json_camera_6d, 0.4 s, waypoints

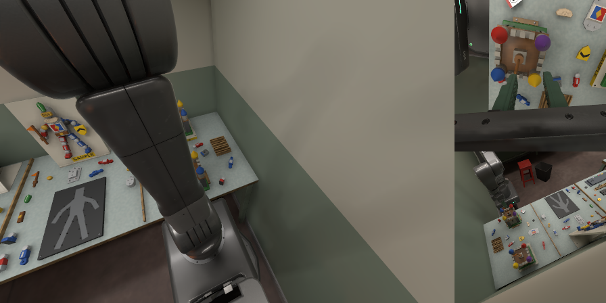R -197 -26 633, 0 63 78, -61 -61 50, 36. Base. Camera 743, 0 -63 -77
{"arm": {"position": [-0.197, -0.026, 0.633], "rotation": [-0.793, 0.473, -0.384, -0.609, -0.614, 0.502], "gripper": 0.036}, "base": [0.000, 0.000, 0.000]}

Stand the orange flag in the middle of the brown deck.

{"arm": {"position": [-0.257, -0.074, 0.659], "rotation": [-0.793, 0.475, -0.382, -0.610, -0.614, 0.501], "gripper": 0.080}, "base": [0.000, 0.000, 0.000]}
